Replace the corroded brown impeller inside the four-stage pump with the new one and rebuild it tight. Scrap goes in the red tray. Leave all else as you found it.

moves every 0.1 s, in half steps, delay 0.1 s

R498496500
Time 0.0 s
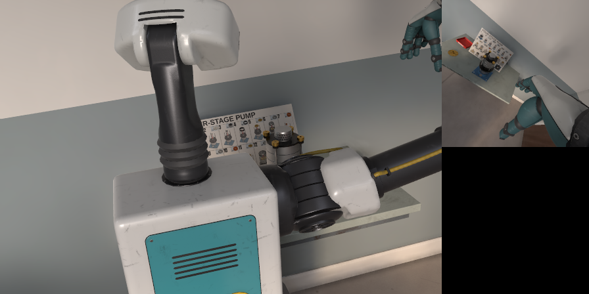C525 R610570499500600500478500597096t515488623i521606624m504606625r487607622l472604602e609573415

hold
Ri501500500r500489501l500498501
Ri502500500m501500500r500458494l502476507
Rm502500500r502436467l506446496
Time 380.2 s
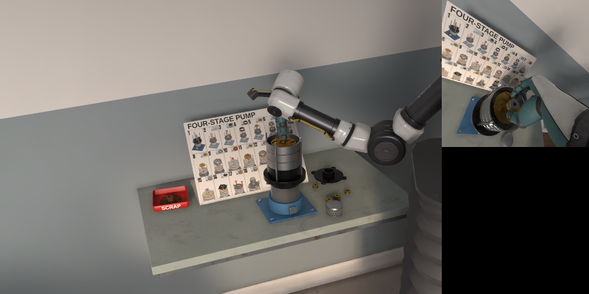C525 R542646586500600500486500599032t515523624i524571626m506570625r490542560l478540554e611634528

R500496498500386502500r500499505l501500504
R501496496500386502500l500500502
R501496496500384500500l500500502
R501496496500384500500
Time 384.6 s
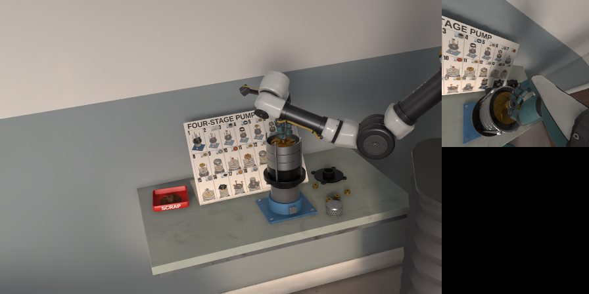C525 R542646586499600501544499590015t515531624i524561625m505561624r490543556l478541551e597626525

Rt499500500i500499500m500499500
R500496498498496500500t500498500i500502500m500502500
R501496496500482500500t500496500i500504500m500504500
R501498496500448500500t501495500i500508500m500507500r500499502l500499501
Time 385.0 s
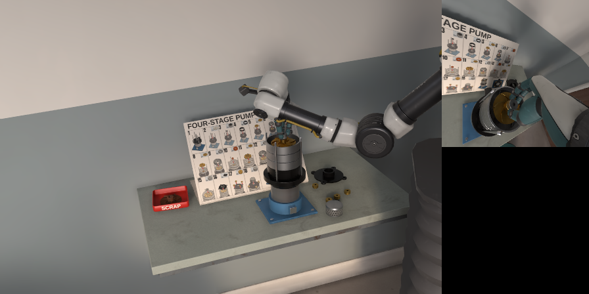C525 R542646586500600500542500591019t514528624i524562625m505563625r490543556l478541551e597627526

R503498496500412500500t501495500m501507500r500497503l501497503
R505498497500392500500t501497500m501504500r500498506l500498505
R503496496500386500500t500499500m501501500r500499504
R500496498500386500500t500501500r500500503l500500503
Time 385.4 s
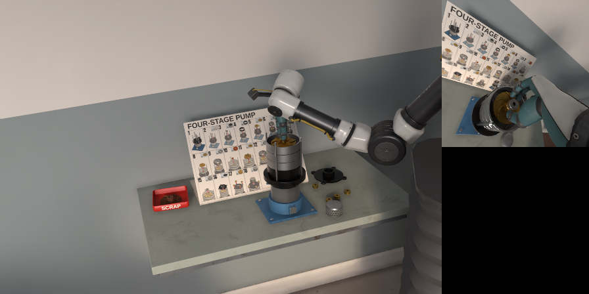C525 R542646586500600500486500599031t515523624i524570626m506570625r490540560l478539555e611634528

R500496498500386500500r500500502
R500498498500384500500r500500502l501500502
R501498496500384502500r500500502
R501496496498386502500r500500502l501500502
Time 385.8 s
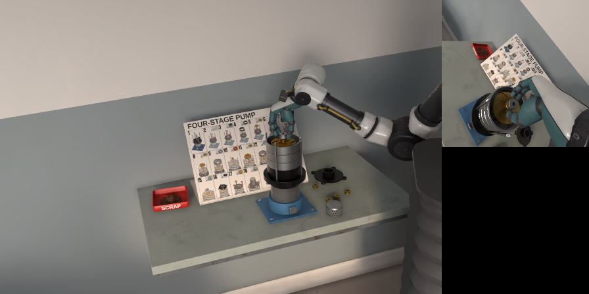C525 R542646586501600501420500561030t515524624i524570626m506569625r490540563l478539557e628633544

R503496496498386500500r500500502
R500496498498386500500r500500502l500500502
R500496498498386500500
R500496500498388500500
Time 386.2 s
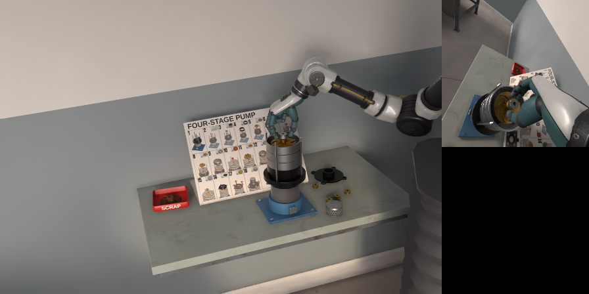C525 R542646586501600501401501488030t515524624i524570626m506569625r490540566l479539559e633623559

R500496500498386502500
R498496498498384502500
R501496496498392500500
R501494496500426500500
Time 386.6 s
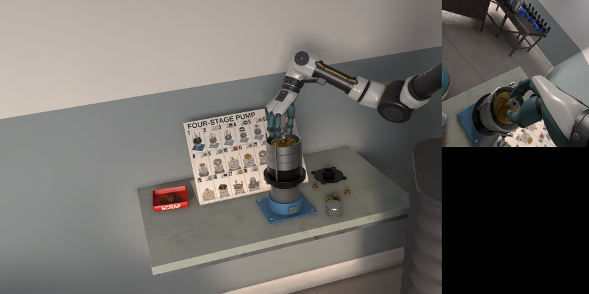C525 R542646586500600500437500422030t515524624i524570626m506569625r490540566l479539560e614614561

R501494496
hold
hold
hold
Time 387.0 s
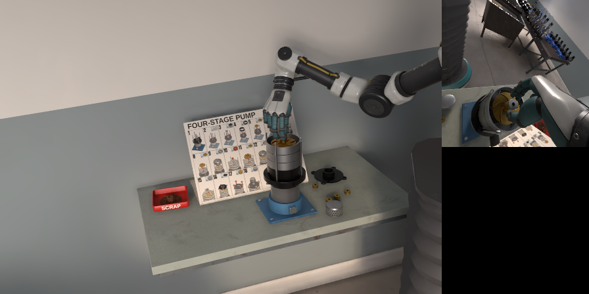C525 R542646586500600500456500410030t515524624i524570626m506569625r490540566l479539560e610612560

R502498498500500500500
Rt500505500i500494500m500496500
R501496496
R501494496500498500500t500505500i499494500m500496500
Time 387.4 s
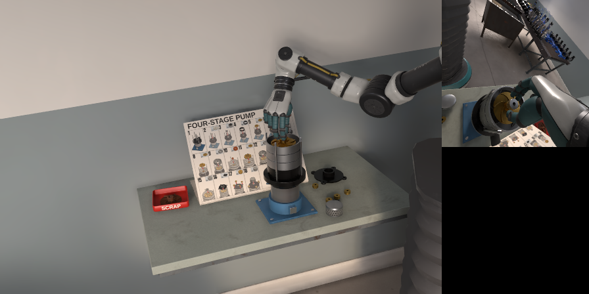C525 R542646586500600500456500410026t515526624i524567626m506568625r490540566l479539560e610611560

R503496496500500500500t500504500i499495500m500496500
R503496496500502500500t500499500m500496501
R503496496500510500500t500501500i500499500m500498501
R500496498500522500500t501510497i500495498m500497498r500500499l500500499
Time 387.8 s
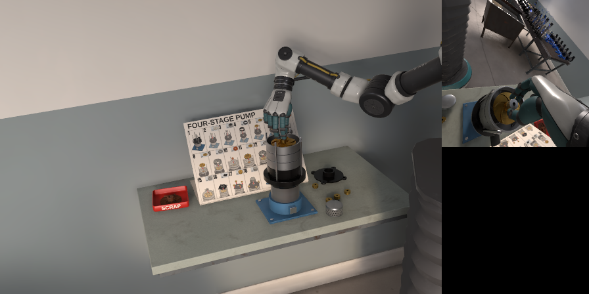C525 R542646586500600500455500410020t515528625i524563626m506563626r490540566l479539560e610612560

R502498498502554500500t502521493i499491496m500494496r500500497l501500497
R502498498502588500500
R503496496500608500500t502518494i498490497r500500497l501501497
R501494496500614502500t503519494i498489497m499492497r500500497l501501497
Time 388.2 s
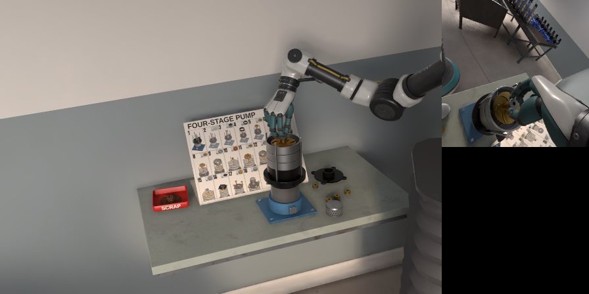C525 R543646586500600501423501437016t514532624i524562625m506563624r490540563l479539557e626618562

R499496496500612502500t504521493i497487496m499490496
R499496496500614500500t504523492i497486495m499489496r500500497l500500498
R499496496500614500500m500490496r500500497l500500498
R498496498500614500500l500500498
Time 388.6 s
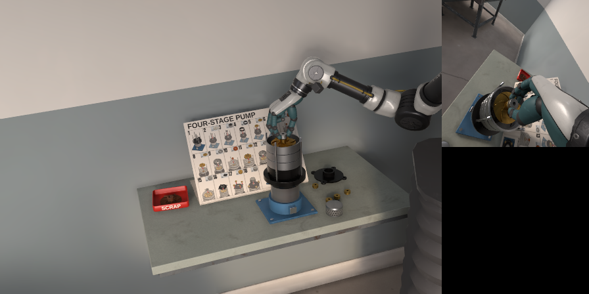C525 R543646586500600500400500507015t514532624i524562625m506562624r490540560l479540554e634628554

R498496498500616500500t505524491r500501497l500501498
R500496498500616500500
R500496498500614498500
R500496498500614498500r499501499l500501499
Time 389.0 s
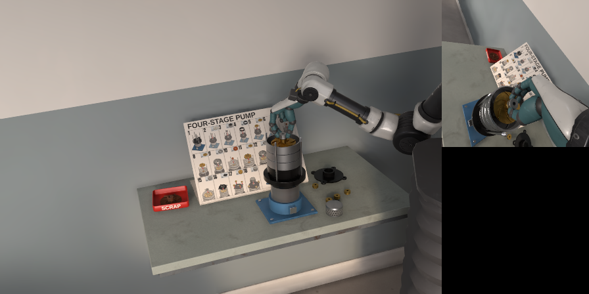C525 R543646586499600500433499575015t515532624i524562625m506562624r490541557l479541552e621636535

R498496498500614498500
R500496498500616498500
R500496498498614498500r500502499
R500494498498608498500
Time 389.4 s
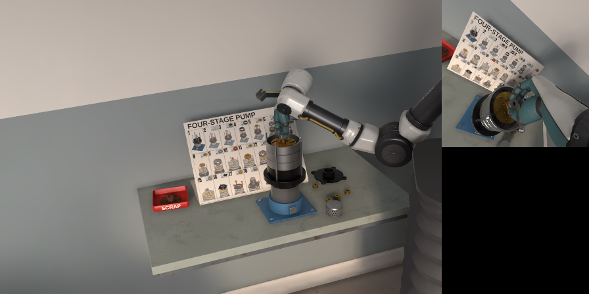C525 R542646586499600500504500600015t515531624i524561625m506562624r490542556l478541551e604631525

R500494498500572498500
R500494498500532498500
hold
hold
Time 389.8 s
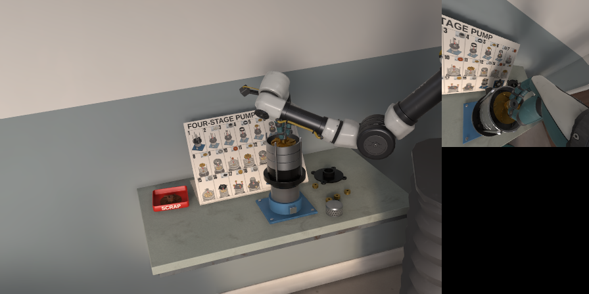C525 R542646586499600501544500590015t514531624i524561625m506562624r490543556l478542551e597626525

Rt504518494i498490497m500493497
Rt501506498i499497499m500498499
R500494498498496498500t500499500i500501500m500501500
R500496498498484498500t500497500i500503500m500503500
R501496496500448500500t500496500i500505500m500505500
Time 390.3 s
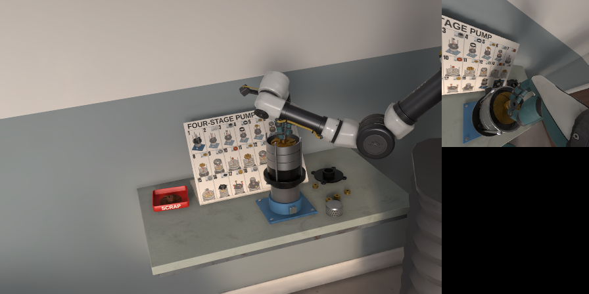C525 R542646586500600500542500591018t514529624i524562625m506563625r490543556l478542551e597627526

R503498496500412500500t501495500i500507500m500508500r500498504l500499501
R503498496500392500500r500499503l501498505
R503496496500388500500t501498500m500503501r500498507l500499504
R501496496500384500500m500500501r500500504l500499503
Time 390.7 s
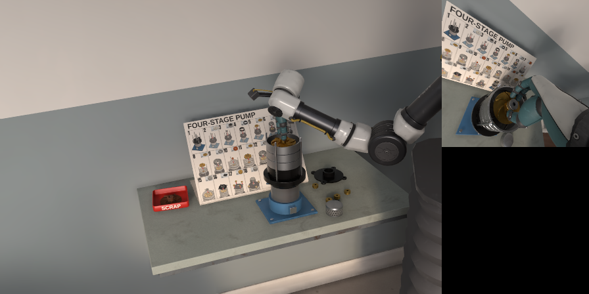C525 R542646586500600500486500599030t515524624i524569625m506570625r490542559l478540554e611634528

R500496498500386500500i499500500r500500504l500500502
R500498498500386500500r500500502
R501498496500384500500r500500502l501500502
R501498496498384500500r500500502
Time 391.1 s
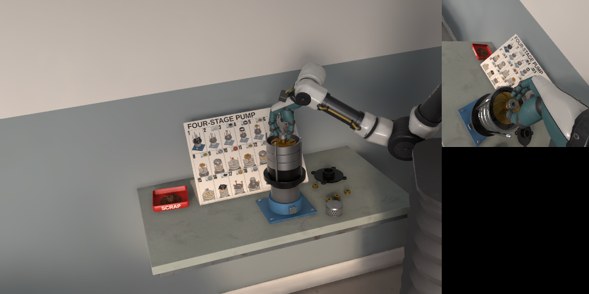C525 R542646586500600501421500561031t515524624i523569625m506570625r490541564l478540557e628633544

R501496496498386500500r500500502l500500502
R502496498498386500500r500499501l500500502
R500496498498388502500r500499501
R500496500496386499500
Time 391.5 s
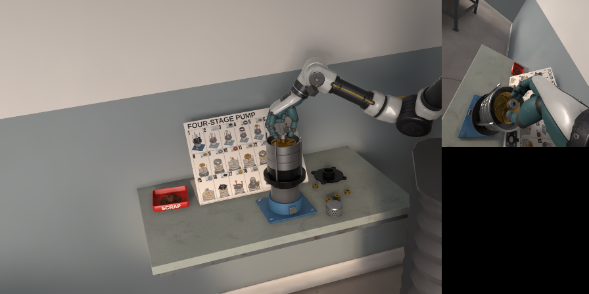C525 R543646586501600501401501488031t515524624i523569625m506570625r490541566l478540559e633623559

R500496500496384499500
R500496498498384500500
R501496496500392502500
R499494494500428502500
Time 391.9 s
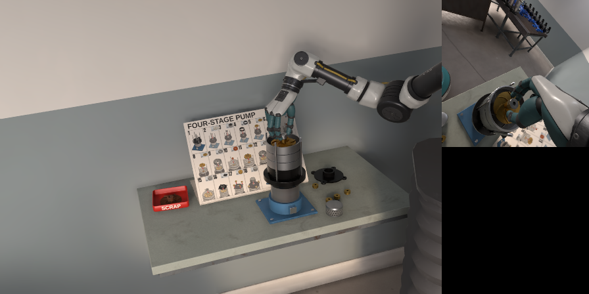C525 R542646586500600500436500423030t515524624i523569625m506570625r490540566l478540559e615614561

R501494496500466500500
hold
hold
hold
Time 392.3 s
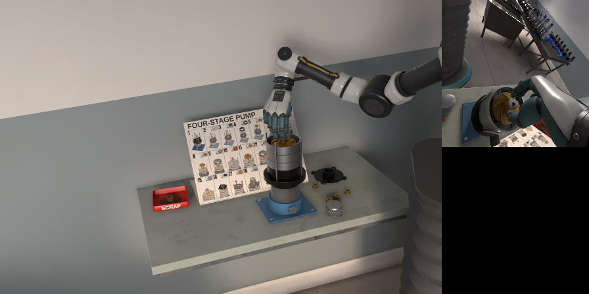C525 R542646586500600500457500410030t515524624i523569625m506570625r490540566l478540559e610611560

hold
Rt500504500i500495500m500495500
R501496496500500500500
Rt500504500i500495500m500495500
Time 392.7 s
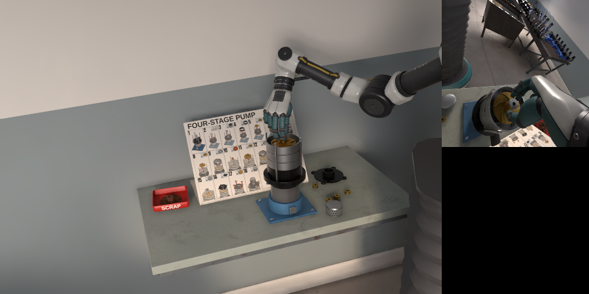C525 R542646586500600500456500410024t515527624i523566625m506566626r490540566l478540559e609611560

R503496496500502500500t500504500i500495500m500495500
R503496496500510500500m500496500
R503496496500522500500t500499500i500499500m500499500
R502496498500554500500t501508498i499496499m500496498r500500499l501500499
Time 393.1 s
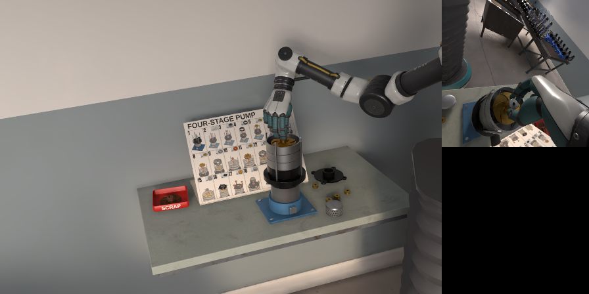C525 R542646586500600500453500412019t515528624i524563626m506562626r490540566l478540559e612612560

R502498498500588500500t502518494i499492497m500492496r500500497l500500497
R502496498500610500500t503525491i498488496m500489495l501500497
R503496496502614500500r500500497
R501496494502614500500t504523492i498487495m499488495r500500497l501501498
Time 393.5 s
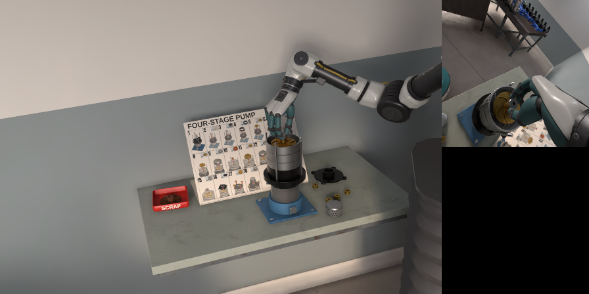C525 R542646586501600500412501452016t514531623i524563625m506561625r490540563l479540557e630620561

R501496494502614502500l500500498
R499496496500614502500r500500497l500500498
R501496496500614500500t505523492i498487496m500489495r500500497l500500498
R501494496500614500500
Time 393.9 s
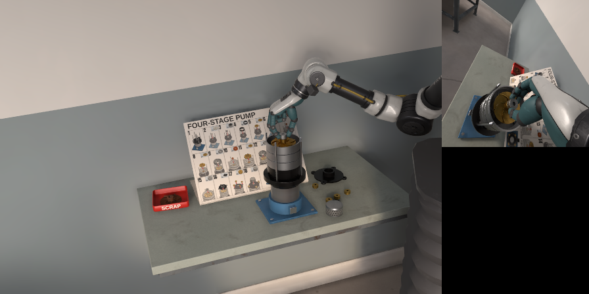C525 R542646586500600499403500526015t514531624i524562625m505560625r490540560l479540554e632631550

R499494496502616500500t505523492r500501497l500501498
R499496496502614498500
R499496496502614498500
R499496496500616498500r499501499l500501499
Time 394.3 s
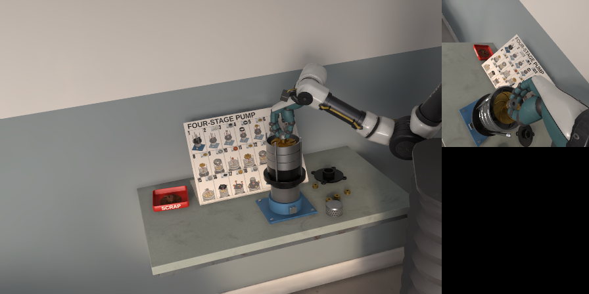C525 R543646586499600499448500586015t514531624i524562625m506561625r490541557l478541552e616636531

R498496498500616498500
R498496498500614498500
R498494498500606498500t505523492m500490496r500502499
R501494496500574498500
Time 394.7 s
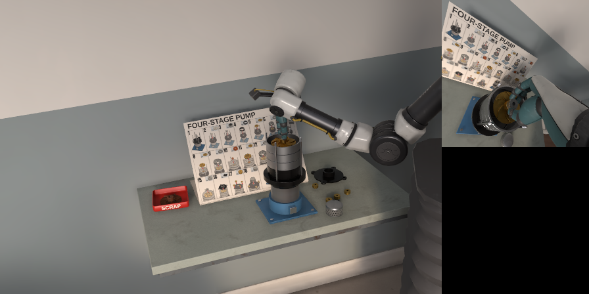C525 R543646586499600500522501598015t514531624i524562625m506560625r490542557l478542551e600629525

hold
R500494498
Rt506522493i498488496m499491496
hold
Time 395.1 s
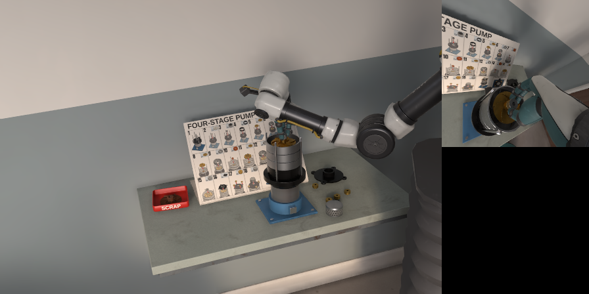C525 R543646586500600500544500590015t514531624i524562625m507561625r490543556l478542551e597626526

Rt503511497i499494498m499495498
R498494498500502500500t499500500i500499500m501500500
R498496498500500500500t499498500i500502500m501502500
R498496498500492500500t500496500i500504500m501504500
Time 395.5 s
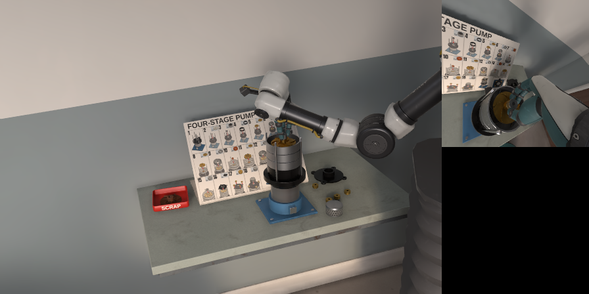C525 R543646586500600500544500590018t514529624i524563626m507561625r490543556l478542551e597626526

R501496496500466498500t501495500i500507500m500508500r500499502l500499501
R501496496500428498500t501495500i500506500m499508500r500500504l500500503
R503496496500400500500t501498500r500499504l500499504
R503496496500388500500i500501500m500502500r500497504
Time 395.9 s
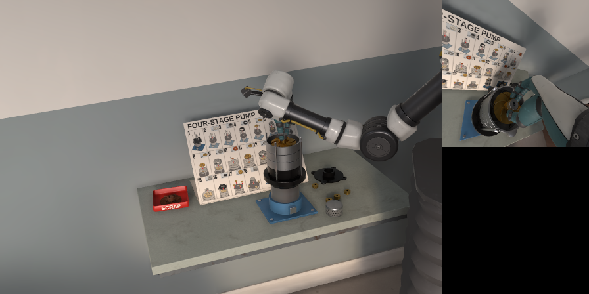C525 R542646586500600500514500599030t515524624i524569626m506569625r490543559l478541553e605632526

R502496498502386500500r500497504l501497504
R500496498500386500500m500499500r500499504l501498503
R500496498500386502500r500500504l501499503
R501496496500386502500r500500502
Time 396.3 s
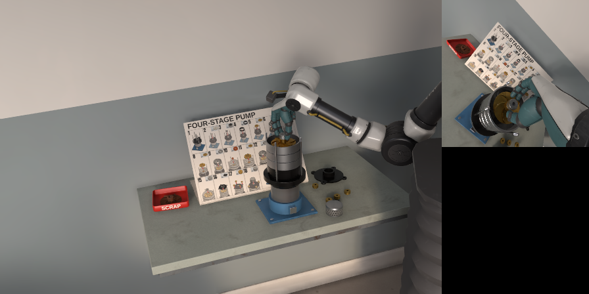C525 R542646586501600500441500581031t515524624i524570626m507570625r490540564l479539558e622635537

R501498496500386500500r500500502l500500502
R501496496498384500500
R500496498498384500500
R500496500498386502500
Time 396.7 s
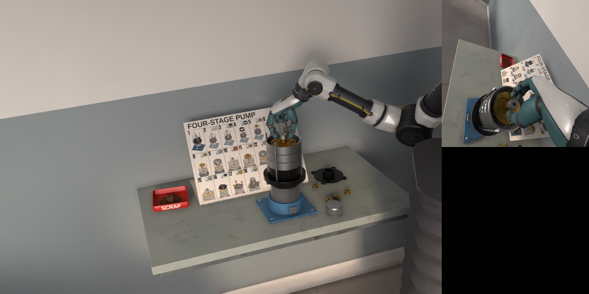C525 R542646586501600501401501516030t515524624i524570626m506570625r490540566l478539560e634627555

R500496500498388502500
R500496500498388500500
R500494498498386500500
R500496498498384500500
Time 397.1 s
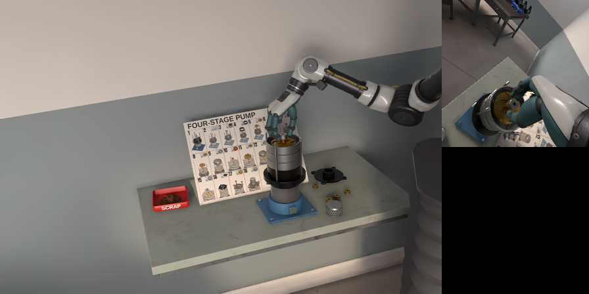C525 R543646586500600501417501444030t515524624i524570626m506570625r490540566l478539560e623618561

R501494496498406500500
R501494496500448500500
hold
hold
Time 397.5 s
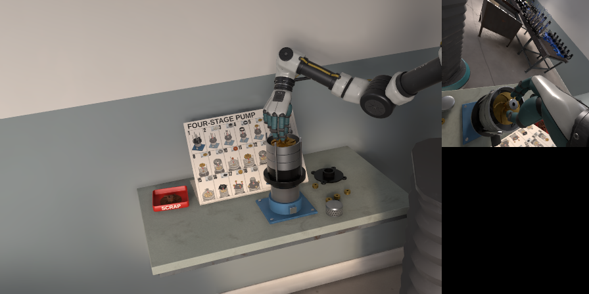C525 R542646586500600500456500410030t515524624i524570626m506570625r490540566l478539560e610612560

R505496497500500500500
hold
Rt500505500i500494500m500495500
hold
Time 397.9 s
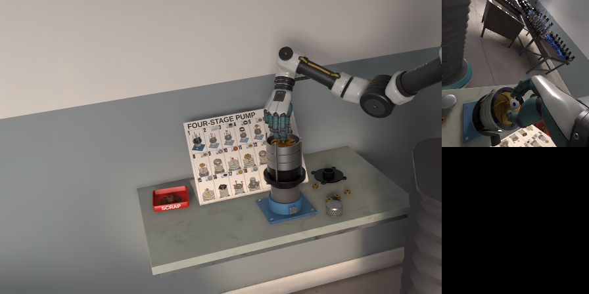C525 R543646586500600500456500410030t515524624i524569626m506569625r490540566l478539560e610612560

R500496498500498500500i500494500m500495500
R502496498500500500500t500501500i500495500m500495500
R503496496500502500500t500502500i500498500m500499500
R503496496502510500500t501511497i499494498m500496498r500500498l501501498
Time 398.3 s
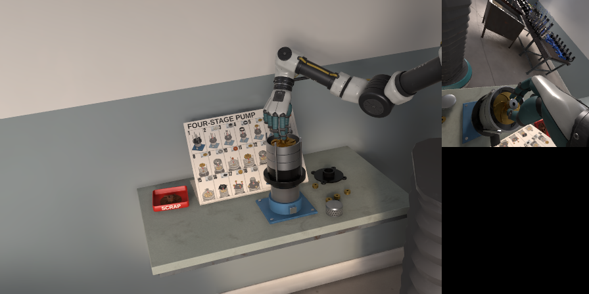C525 R542646586500600500456500410020t515528624i524563626m506563625r490540566l478539560e610611560

R502498498500522500500t502521493i498491496m500493496r500500497
R502498498500554500500t502525491i498489496m499491496l501500497
R500496498500588500500i498489496r500500497l501500497
R501496496502608500500t503523492i498486496m499490496r500500497
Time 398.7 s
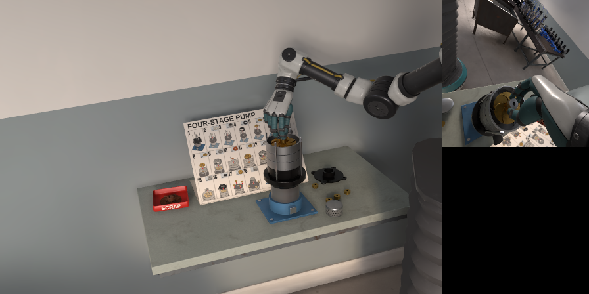C525 R542646586501600500436500423016t515531624i524562625m506562624r490540563l479539557e620616561

R501496496500614500500l501500498
R501496496500614502500r500500497l500500498
R499496496500614502500
R499496496500614500500r500501497l500500498
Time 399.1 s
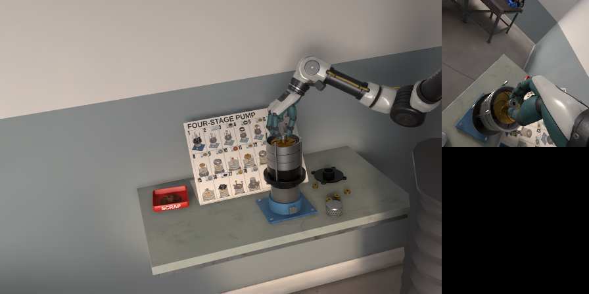C525 R543646586500600500401500489015t514531624i524562626m505561624r490540560l479539554e635625557

R498496498500612500500
R498496498500614500500r500501498l500501498
R500496498500614498500
R500496498500614498500
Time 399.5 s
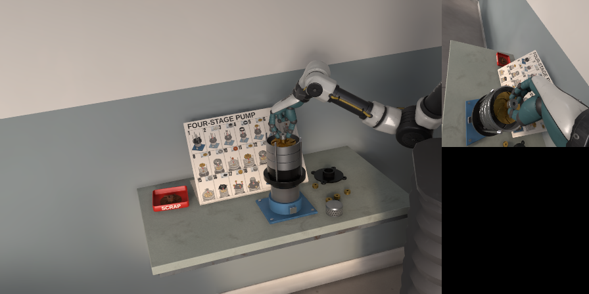C525 R542646586499600499420500560015t514531624i524562626m505561624r490541558l479540552e625635540

R500496498500614498500t504524492i497487495r499501499l500501499
R500496498500614498500
R500496498501614496500
R500496498501614496500t504524491m500492497r500502499
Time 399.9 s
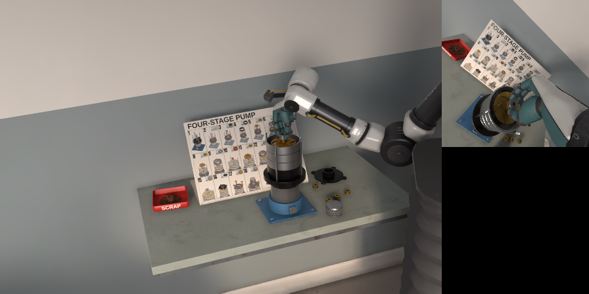C525 R542646586499600500484500599016t515531624i523562625m505561624r490542556l478541551e608633527

R501496496500608498500
R501494496500572500500
R502494498500532500500
R502494498t504522492l500501500
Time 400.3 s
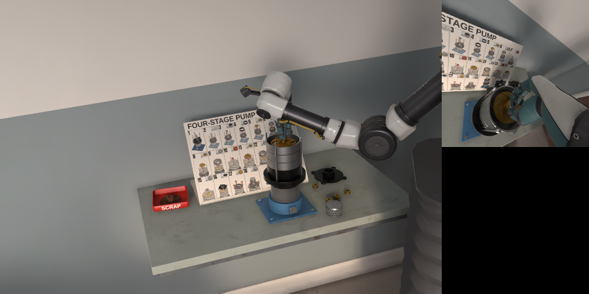C525 R542646586500600500543500590016t515531624i523562626m505561624r490543556l478541551e597626526

hold
hold
R500496498500502500500t502511497i499493498m500496499
Rt499500500i500499500m500499500l500499500
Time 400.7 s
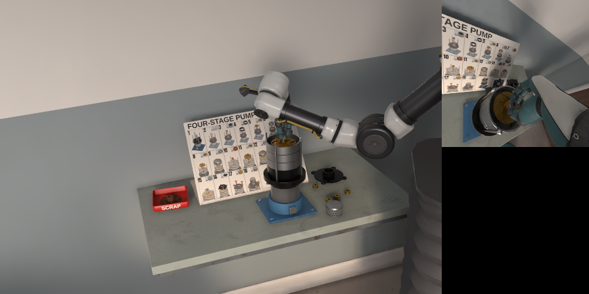C525 R542646586500600500544500590016t515530624i523562626m505561625r490543556l478542551e597626526

R500496498500496500500t500498500i500502500m500502500
R501496496500482500500t500496500i500504500m500504500
R501498496500448500500t501495500i500507500m500507500r500499502l501500501
R503498496500412500500i500506500m500507500r500498506l501500503
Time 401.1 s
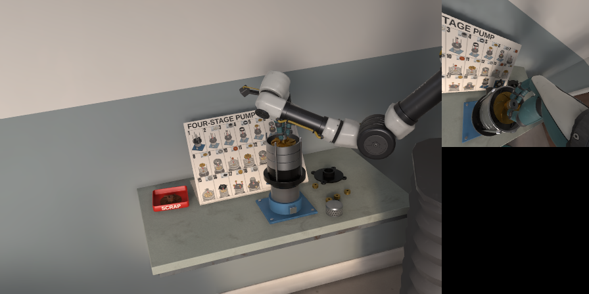C525 R542646586500600500531500595024t515526624i523566626m505565625r490543556l478541551e599628525

R504496499500390500500i500503500m501504500r500499504l501499503
R504494499500386500500t500499500r500498506l501498505
R500496498500386500500r500499505l500499503
R501498496500384500500l500500503
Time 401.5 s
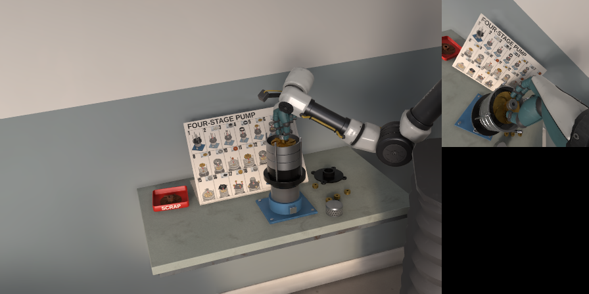C525 R543646586501600500458500591030t515524624i523569626m506569625r490541563l479540556e615635531

R501496496500386502500l500500502
R501496496500386502500r500500502
R501496496500384502500l500500502
R501496496498384500500
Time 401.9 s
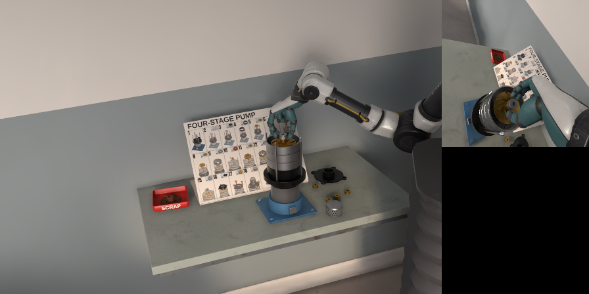C525 R542646586500600501407500536030t515524624i523569626m506569625r490541566l478540558e632631549

R500496498498386500500l501500501
R500496500498386500500
R500496500498386502500
R500496500498386502500l500499500
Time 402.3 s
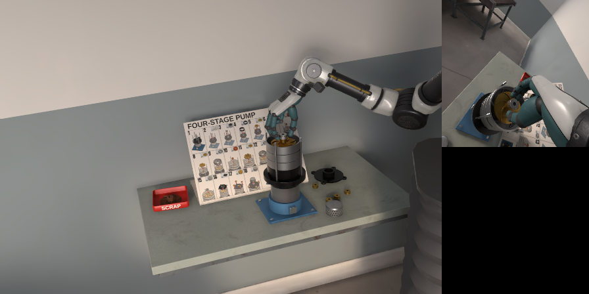C525 R543646586501600501408501460030t515524624i523569626m506569625r490541566l479540559e630621561

R500496498498386500500
R499496496498390500500
R499494494500426500500
R501494496500468500500
